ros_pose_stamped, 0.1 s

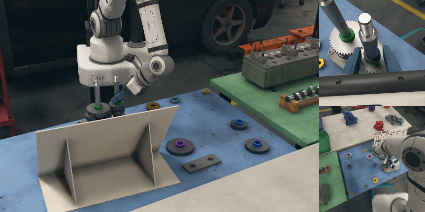R 440 1 143, -33 -67 -67, -90 44 0, 39. Base. Camera 1887 -135 902, -86 18 -48, 19 98 2
pose: {position: {x: 0.4401, y: 0.0012, z: 0.1425}, orientation: {x: 0.483, y: -0.775, z: 0.216, w: 0.346}}
gripper: {position: 0.0391}
base: {forward: 0.0000, left: 0.0000, turn_left: 0.000}

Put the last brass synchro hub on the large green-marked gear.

pose: {position: {x: 0.4436, y: 0.0195, z: 0.1519}, orientation: {x: 0.465, y: -0.786, z: 0.208, w: 0.351}}
